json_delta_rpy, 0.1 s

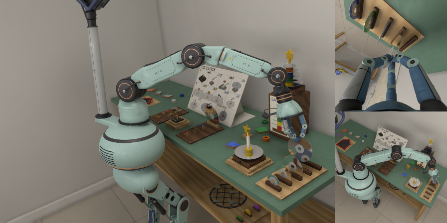R 159 -738 137, -18 -39 -90, 97 -22 -10, 0, tips 0 -7 147, 6 5 146, -6 5 146. Base. Camera -850 -1127 742, 63 68 -39, 68 -71 -15

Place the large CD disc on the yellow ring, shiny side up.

{"arm": {"position": {"x": -0.8, "y": 6.6, "z": 14.6}, "rotation": {"roll": -0.1, "pitch": 4.8, "yaw": 1.9}, "grip": 0.01}}
